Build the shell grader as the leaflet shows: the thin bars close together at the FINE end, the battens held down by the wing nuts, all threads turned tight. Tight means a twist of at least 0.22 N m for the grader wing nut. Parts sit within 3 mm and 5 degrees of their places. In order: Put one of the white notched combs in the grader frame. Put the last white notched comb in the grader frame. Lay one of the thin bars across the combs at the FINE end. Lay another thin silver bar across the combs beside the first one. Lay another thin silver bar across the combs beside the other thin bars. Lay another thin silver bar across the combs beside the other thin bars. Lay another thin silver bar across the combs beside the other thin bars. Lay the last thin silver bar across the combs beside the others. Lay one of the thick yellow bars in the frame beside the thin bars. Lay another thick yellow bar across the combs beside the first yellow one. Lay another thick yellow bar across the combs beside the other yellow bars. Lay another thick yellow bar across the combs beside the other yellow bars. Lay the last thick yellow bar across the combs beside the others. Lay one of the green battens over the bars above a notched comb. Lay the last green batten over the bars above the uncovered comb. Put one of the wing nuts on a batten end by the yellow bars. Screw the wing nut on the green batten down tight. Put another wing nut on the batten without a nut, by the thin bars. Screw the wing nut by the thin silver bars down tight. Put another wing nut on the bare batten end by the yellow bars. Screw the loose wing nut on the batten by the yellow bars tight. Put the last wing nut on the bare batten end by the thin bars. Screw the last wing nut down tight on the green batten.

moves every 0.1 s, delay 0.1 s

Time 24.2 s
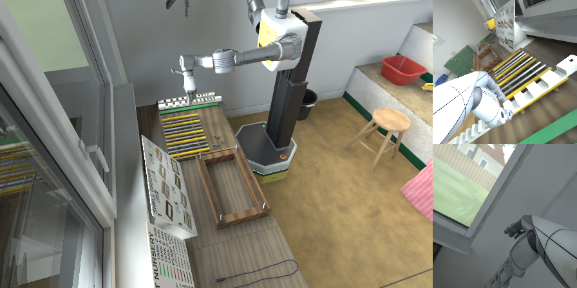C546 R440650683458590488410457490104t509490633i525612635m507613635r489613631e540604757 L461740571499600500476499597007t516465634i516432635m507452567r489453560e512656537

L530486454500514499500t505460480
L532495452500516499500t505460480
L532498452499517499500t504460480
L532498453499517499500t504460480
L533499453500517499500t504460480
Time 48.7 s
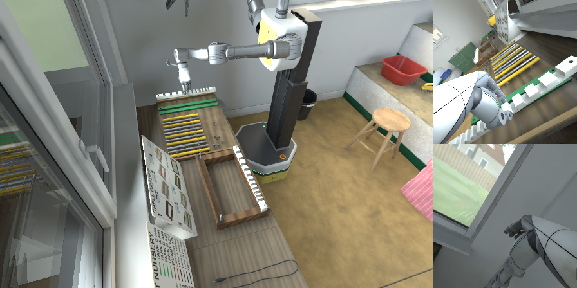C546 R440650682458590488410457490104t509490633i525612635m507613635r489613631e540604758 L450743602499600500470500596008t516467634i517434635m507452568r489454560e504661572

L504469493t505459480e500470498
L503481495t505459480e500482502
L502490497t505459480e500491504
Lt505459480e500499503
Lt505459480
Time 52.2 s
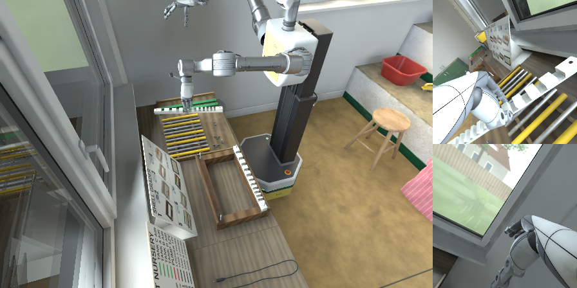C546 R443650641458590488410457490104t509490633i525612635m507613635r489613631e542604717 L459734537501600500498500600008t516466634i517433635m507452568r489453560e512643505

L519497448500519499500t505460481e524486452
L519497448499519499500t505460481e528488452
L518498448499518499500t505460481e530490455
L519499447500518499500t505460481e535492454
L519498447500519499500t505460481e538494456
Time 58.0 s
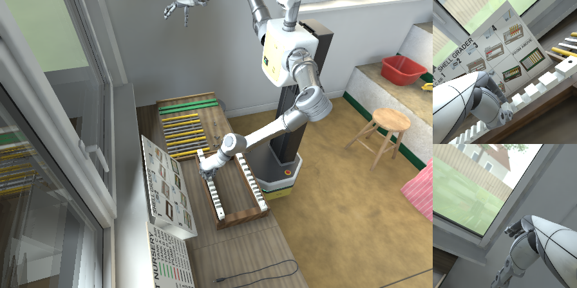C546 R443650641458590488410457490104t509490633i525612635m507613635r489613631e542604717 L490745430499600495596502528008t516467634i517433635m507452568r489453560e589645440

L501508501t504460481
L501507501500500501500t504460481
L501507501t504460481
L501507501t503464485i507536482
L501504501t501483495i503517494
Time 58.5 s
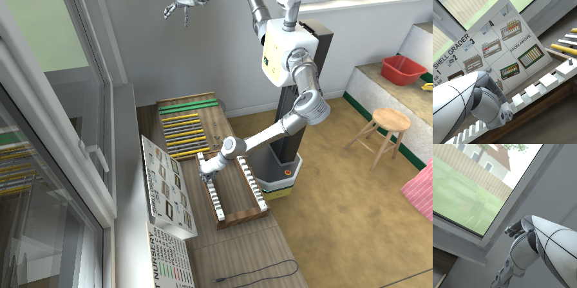C546 R443650641458590488410457490104t509490633i525612635m507613635r489613631e542604717 L490750430499600495596503528008t516467634i517434635m507452568r489453560e588649439

Lt500500499i500499500
Lt500500499
hold
Lt500500501i500500499
Lt500501500i500499500
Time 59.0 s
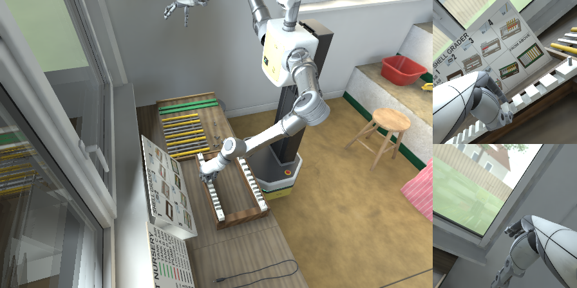C546 R443650641458590488410457490104t509490633i525612635m507613635r489613631e542604717 L490750430498600495596503528011t515469633i517431635m507452568r489453560e588650439

Lt499505500i500495500m500500502r500501502
Li500494500r500502505
Lm500502508r500503507
Lt500500501i500499500m500502508r500502507
L501494501m499501508r500501505
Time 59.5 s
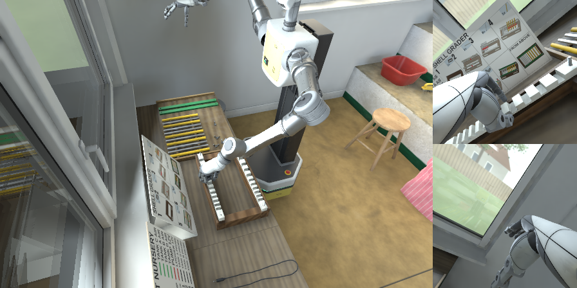C546 R443650641458590488410457490104t509490633i525612635m507613635r489613631e542604717 L490750430499600495596503528018t515474634i517425635m507454575r489456568e588650439

L501487501i500499500m499499505r500500504
L501478500t501497500i500502500
L500471501t501494500i499504500e499476504
L495472512t501494500i500507500m500500501e495479504
L488478526t501495500i500504500
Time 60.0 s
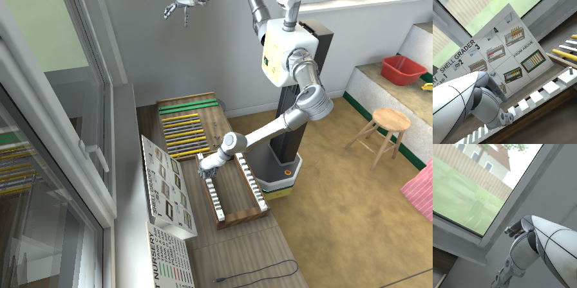C546 R443650641458590488410457490104t509490633i525612635m507613635r489613631e542604717 L490739432498600495596503528011t515468635i516428635m506453580r489456571e589641440

L482488539i500504500
L478496548t500494499i500505499
L477500550t500500499i499500500
L478501546t500501500i500501500e468504506
L484500536t501490497i502510497m500500499r500500498
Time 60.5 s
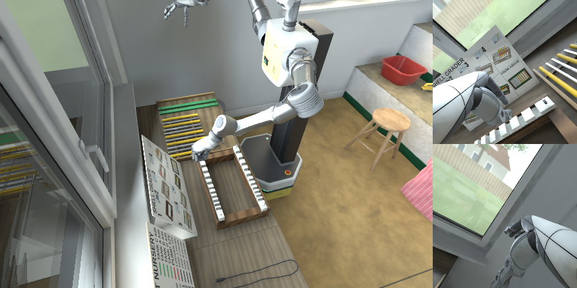C546 R443650641458590488410457490104t509490633i525612635m507613635r489613631e542604717 L479737455499600495596503528006t516465634i516432635m507453580r489456571e578642442

L490499524t502477492i504522492m500500496r500500497
L496500512t499502501i499498501m500500501r501500500
L499499504m500500502r500500502
Li498492503
L501499500
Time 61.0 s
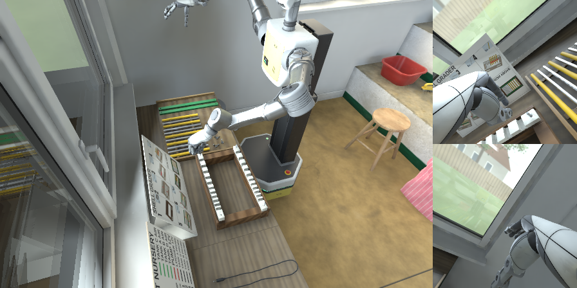C546 R443650641458590488410457490104t509490633i525612635m507613635r489613631e542604717 L476737462499600495596503528004t516464634i517434635m507453580r489456571e574642444

Li500499500
Le502509498
Le508518495
Le510526494
Le511529494
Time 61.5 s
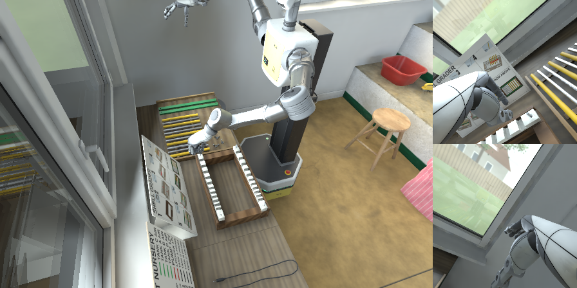C546 R443650641458590488410457490104t509490633i525612635m507613635r489613631e542604717 L476737462499600495596503528005t516465635i517434635m507453581r489456572e577649442

Le510529495
Le508531497
Le507532498
Le509536499
Le506537501
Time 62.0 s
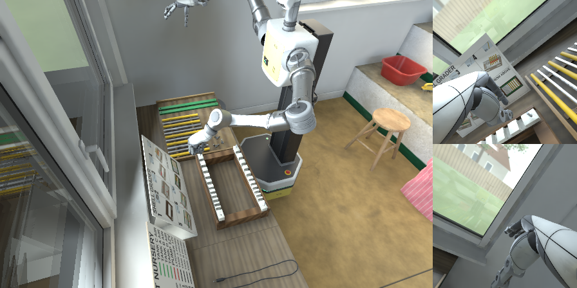C546 R443650641458590488410457490104t509490633i525612635m507613635r489613631e542604717 L476737462499600495596502528005t516465635i517434635m507453581r489456572e583665440

Le507537502
Le506538504
Le503543507
Le502546510
Le500549514
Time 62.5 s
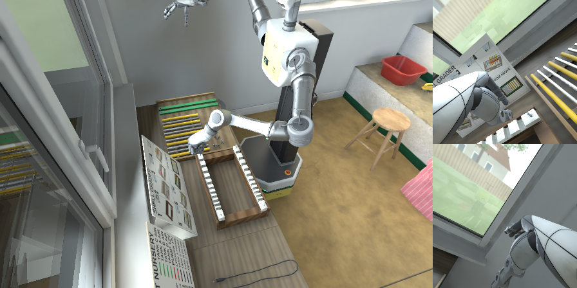C546 R443650641458590488410457490104t509490633i525612635m507613635r489613631e542604717 L476737462499600496596502528005t516465635i517434635m507453581r489456572e586686442

L500499500e498549517
Le494551522
Le491552526
Le488551531
L500499501e484548535
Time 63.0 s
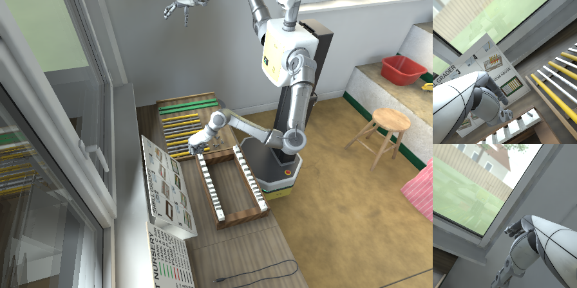C546 R443650641458590488410457490104t509490633i525612635m507613635r489613631e542604717 L476737462498600496596503528005t516465635i517434635m507453581r489456572e585713454

Le481544538
L500499501e477541542
Le474537545
L500499502e474528542
Le482515525
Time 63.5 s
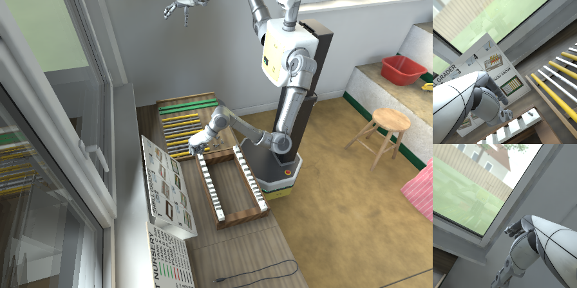C546 R443650641458590488410457490104t509490633i525612635m507613635r489613631e542604717 L477737461498600497596503528005t516465635i517434635m507453581r489456572e576733476

hold
hold
hold
hold
L498499506500499500500
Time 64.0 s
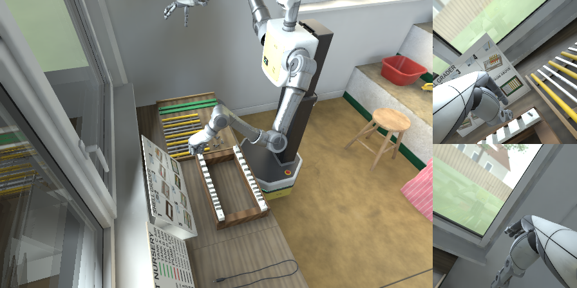C546 R443650641458590488410457490104t509490633i525612635m507613635r489613631e542604717 L476737462499600495596502528005t516465635i517434635m507453581r489456572e574735478

L494499512500500500500
L490499521500501500500
L487500528500503500500
L487501528500508500500
L490501523500513500500
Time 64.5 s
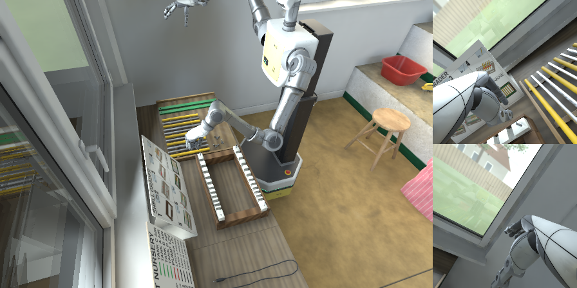C546 R443650642458590488410457490104t509490633i525612635m507613635r489613631e542604717 L471738473499600495597502523005t516465635i517434635m507453581r489456572e569735482

L494501514501516500500
L497502507501518500500
L499502504501519500500
L499502504501519500500
L499502504501518500500
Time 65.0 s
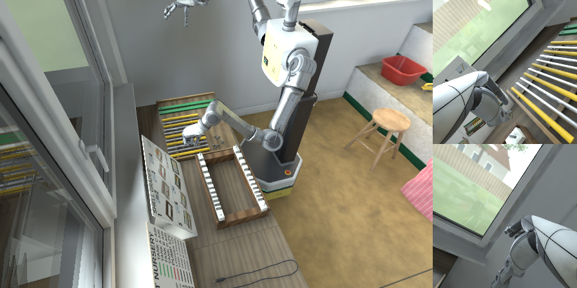C546 R443650641458590488410457490104t509490633i525612635m507613635r489613631e542604717 L469739478499600496600501490005t516465635i517434635m507453581r489456572e569732478

L499502504501518500500
L500502504501519500500
L499501503501519500500
L499501504501518500500
L499501504500518500500
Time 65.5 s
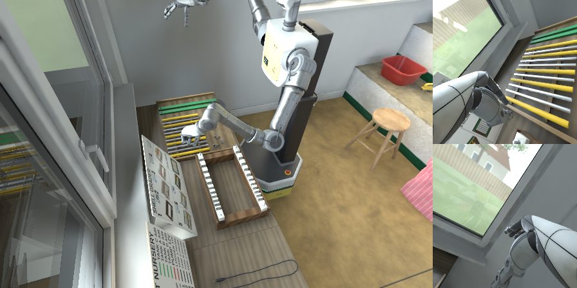C546 R443650641458590488410457490104t509490633i525612635m507613635r489613631e542604717 L467741481498600498590501457005t516465635i517434635m507453581r489456572e568728473

L499502504500518499500
L498502504501518499500
L499502504501519500500
L499501504501519500500
L499501505501518499500
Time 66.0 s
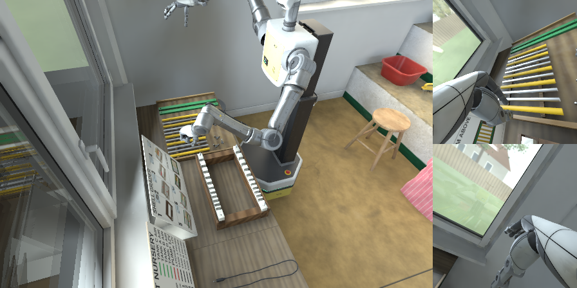C546 R443650641458590488410457490104t509490633i525612635m507613635r489613631e542604717 L467742483498600498573500431005t516465635i517434635m507453581r489456572e565723471

L499502505501518499500
L499502504500518500500
L498502505500518500500
L498504506500518499500
L497506508501518499500
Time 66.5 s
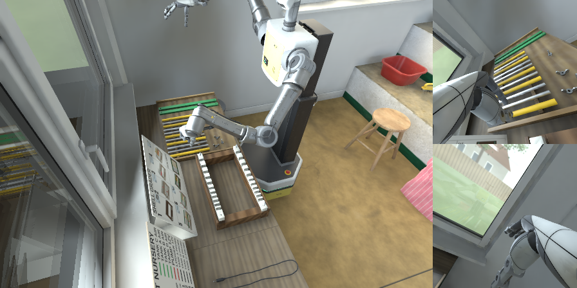C546 R443650641458590488410457490104t509490633i525612635m507613635r489613631e542604717 L465744486499600499543500410005t516465635i517434635m507453581r489456572e556716470

L495513511501515499500
L494520515500510500500
L493524517500506500500
L493524517500503500500
L495519513
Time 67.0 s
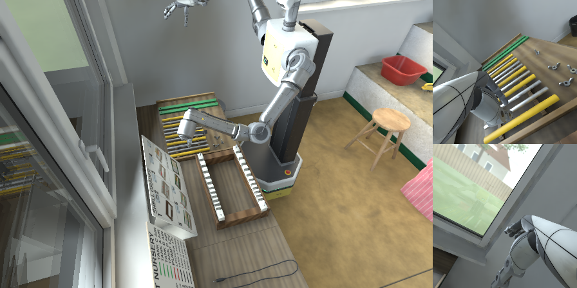C546 R443650641458590488410457490104t509490633i525612635m507613635r489613631e542604717 L462755494500600500526500403005t516465635i517434635m507453581r489456572e550716476

L497513509
L499506504
hold
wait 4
L502500499
hold
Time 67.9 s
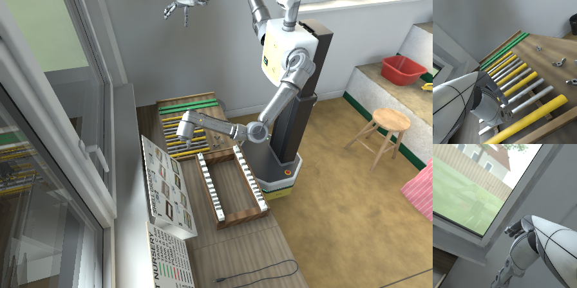C546 R443650642458590488410457490104t509490633i525612635m507613635r489613631e542604717 L460758496500600500526500404005t516465635i517434635m507453581r489456572e549718478

hold
hold
L501492500
L501484500
L501470499
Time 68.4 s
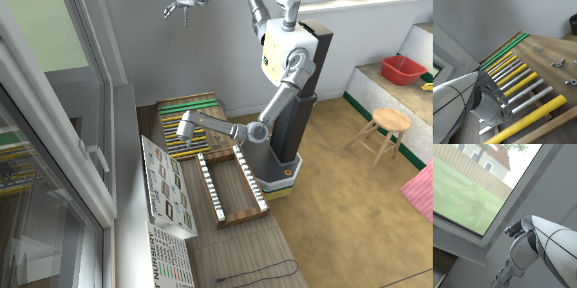C546 R443650641458590488410457490104t509490633i525612635m507613635r489613631e542604717 L461756496500600500526500404005t516465635i517434635m507453581r489456572e549717477

L503460497500499500500t501497500i500501500
L507458488500494500500t501495500i500504500e501490491
L511463478500489500500t501495500i500504500
L516477467500485500500t500499500i500501500
L518490461500483500500t501490497i502509497m500500498r500500498
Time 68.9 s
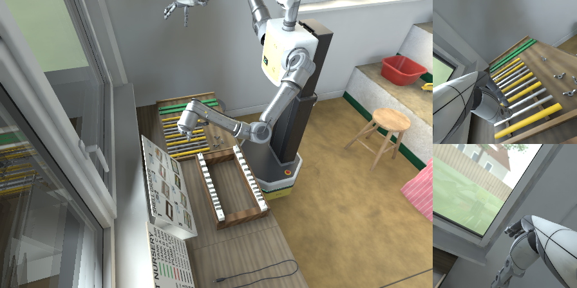C546 R443650642458590488410457490104t509490633i525612635m507613635r489613631e542604717 L463738489499600499537500407000t517460635i517437635m507453580r489456572e551713473

L519497458501481500500t500499500i500501500m500500499r501500500
L519498458500480500500t500496499i500503499
L519499459500481500500t501489496i502510496m500500498r500500498
L519498460500481500500t500503501i500499501m500500501r499500500
L519498459500481500500
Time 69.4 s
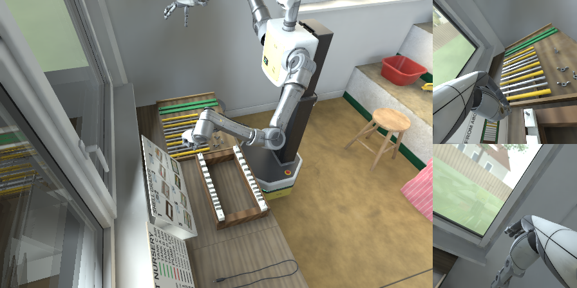C546 R443650641458590488410457490104t509490633i525612635m507613635r489613631e542604717 L473736465500600500569500428000t518455633i518442634m507453578r489456570e568715462

L519499459500481500500
L519499460500481500500
L519498460499481500500
L518498460499481500500e516502496
L519498460499480500500
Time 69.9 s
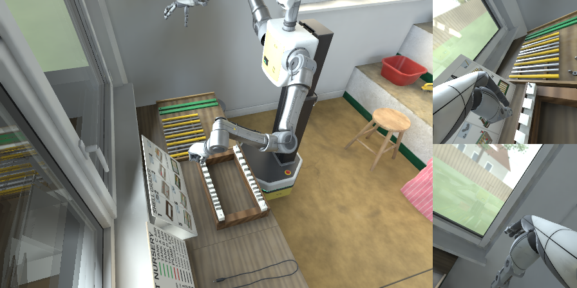C546 R443650641458590488410457490104t509490633i525612635m507613635r489613631e542604717 L481736445500600500589500453000t517460635i518439636m507453580r489456571e578715458

L519498460499481500500
L519498460499481500500
L519499460500481500500
L519498460500481500500
L518498460499481500500
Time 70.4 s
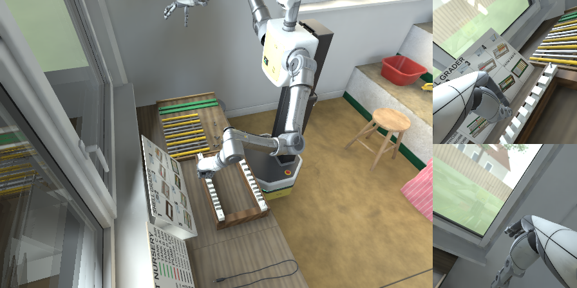C546 R443650641458590488410457490104t509490633i525612635m507613635r489613631e542604717 L491735420500600501600500491000t517460635i518439636m507453580r489456571e587715455

L518498460499480500500
L519498460499480499500
L518499462499482500500
L513505471499486500500
L509512482499491500500
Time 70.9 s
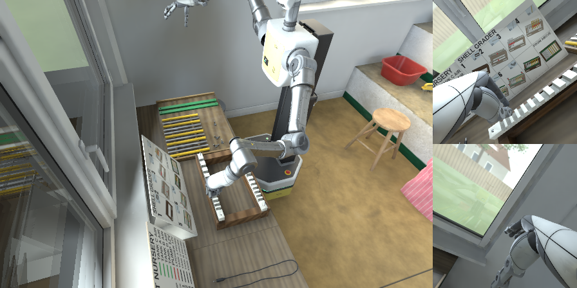C546 R443650641458590488410457490104t509490633i525612635m507613635r489613631e542604717 L499736400500600501597500524000t517460635i518439636m507453580r489456571e590713453

L504517493
L501518499499499500500
L501514501
L501510502
L501507502
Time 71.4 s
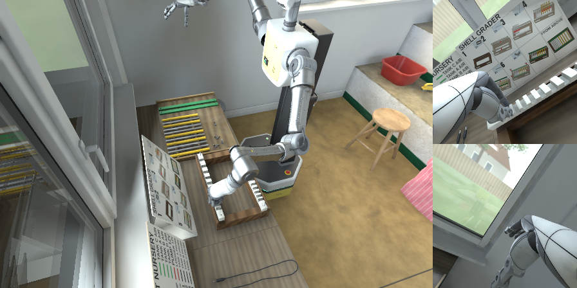C546 R443650641458590488410457490104t509490633i525612635m507613635r489613631e542604717 L500744398500600500596500527000t517460635i518439636m507453580r489456571e591715455

L500507501
L500506500
L501506501
L501506501
L501506501
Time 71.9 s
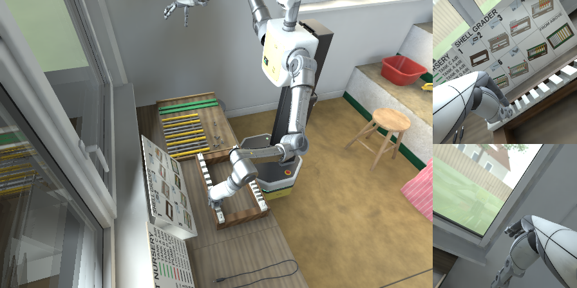C546 R443650641458590488410457490104t509490633i525612635m507613635r489613631e542604717 L500748398500600500596500527000t517460635i518439636m507453580r489456571e591717456

hold
hold
L501496501
L501491501
L501483500
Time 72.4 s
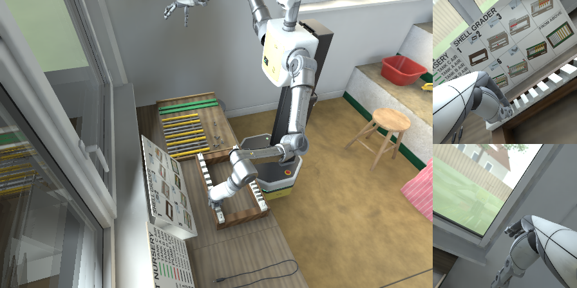C546 R443650641458590488410457490104t509490633i525612635m507613635r489613631e542604717 L500748398500600500596500527000t517460635i518439636m507453580r489456571e591717456

L501477501
L500474501
L500474501e493492496
L501481501
L501487501
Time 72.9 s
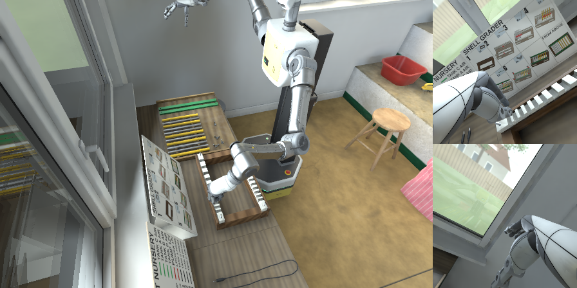C546 R443650641458590488410457490104t509490633i525612635m507613635r489613631e542604717 L500737398500600500596500527000t517460635i518439636m507453580r489456571e590714454

hold
hold
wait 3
L501498502
hold
hold
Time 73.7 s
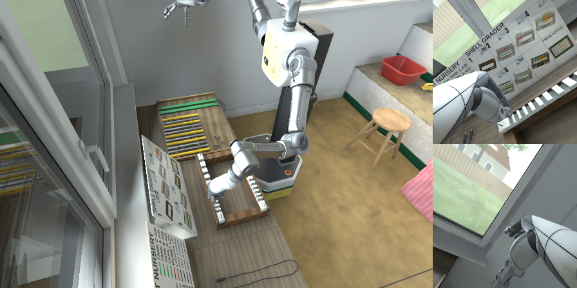C546 R443650641458590488410457490104t509490633i525612635m507613635r489613631e542604717 L500735398500600500596500527000t517460635i518439636m507453580r489456571e590713453

hold
L498499507
L494499514
L489500526
L485500538
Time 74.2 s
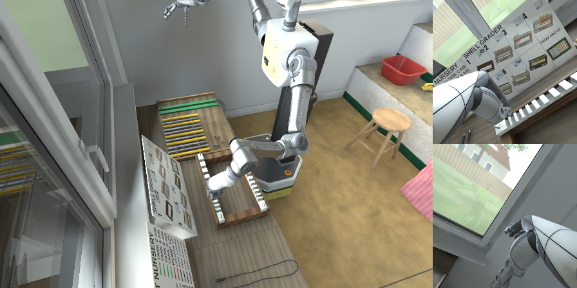C546 R443650641458590488410457490104t509490633i525612635m507613635r489613631e542604717 L497735404500600500596500527000t517460635i518439636m507453580r489456571e590715455

L481501547
L479501550
L478501551
L479501552
L479501552
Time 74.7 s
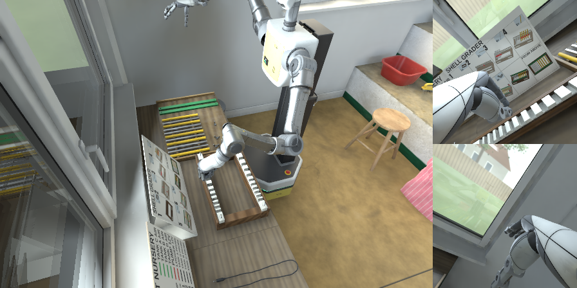C546 R443650641458590488410457490104t509490633i525612635m507613635r489613631e542604717 L488736427500600499596500528000t517460635i518439636m507453580r489456571e587722460

L478501552
L478500551
L478500551
L479501551
L479502551t500501500i500499500
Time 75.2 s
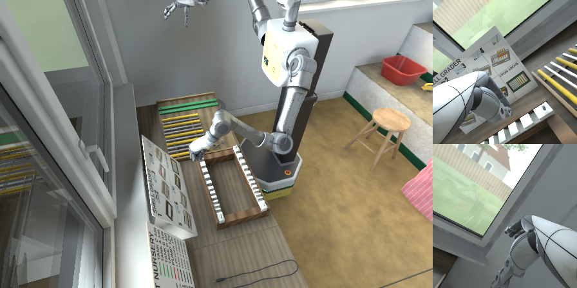C546 R443650641458590488410457490104t509490633i525612635m507613635r489613631e542604717 L476737458500600499596500528000t517460635i518439636m507453580r489456571e576730472

L480501548500504500500t499504500i499495500
L483502542500509500500t499505500i499494500
L489502528500514500500
L495502515501517500500
L498502507501519500500
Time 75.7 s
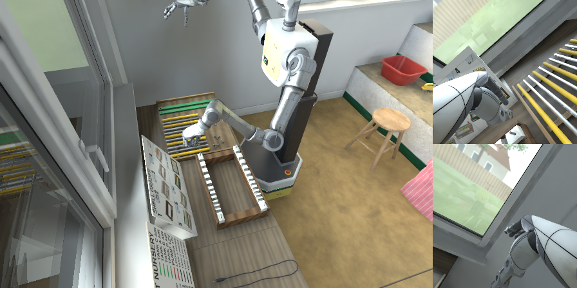C546 R443650642458590488410457490104t509490633i525612635m507613635r489613631e542604717 L469738477501600499600500510005t516465635i517434636m507453580r489456571e569731476

L499502504501519500500e500495494
L499502503501520501500
L499502504501520501500
L499501504500519500500
L499502504500519500500
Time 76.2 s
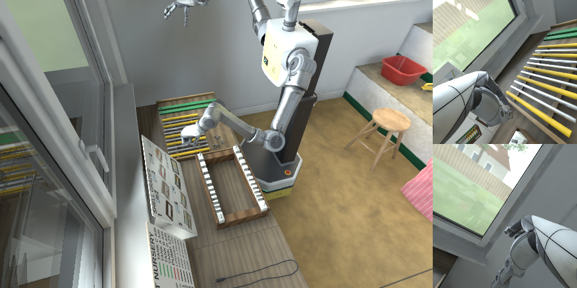C546 R443650641458590488410457490104t509490633i525612635m507613635r489613631e542604717 L467740479500600499596499474005t516465635i517434636m507453580r489456571e569727472

L499502504501519500500
L499502504501519500500
L499502504500519500500
L499502504500519500500
L499501504501518501500
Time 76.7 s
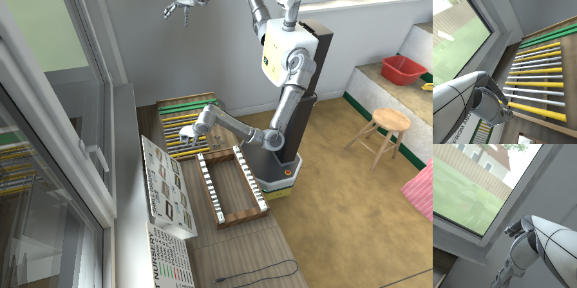C546 R443650641458590488410457490104t509490633i525612635m507613635r489613631e542604717 L466742482500600499581499442005t516465635i517434636m507453580r489456571e566722469

L499501505501518501500
L500502505500519500500
L499502505500519500500
L499502505500519500500
L499502505500519500500
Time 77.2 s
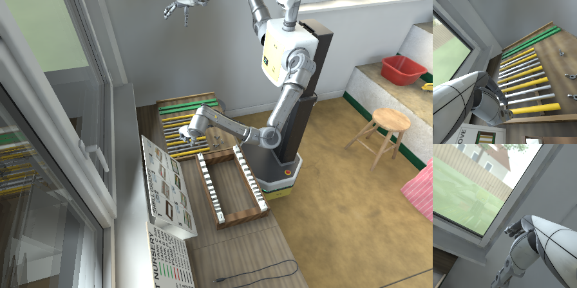C546 R443650641458590488410457490104t509490633i525612635m507613635r489613631e542604717 L465743484499600499556500417005t516465635i517434636m507453580r489456571e560716468

L498503505500519500500
L498506507500518499500
L496512512500515499500
L494520516500512500500
L494524517500507500500
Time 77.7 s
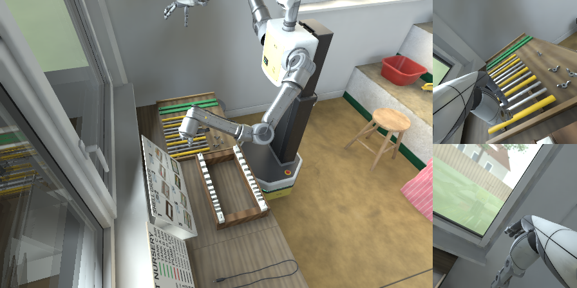C546 R443650641458590488410457490104t509490633i525612635m507613635r489613631e542604717 L463749490500600500529500404005t516465635i517434636m507453580r489456571e552713471

L494525517500503500500
L495520514
L497514510
L499506505
hold
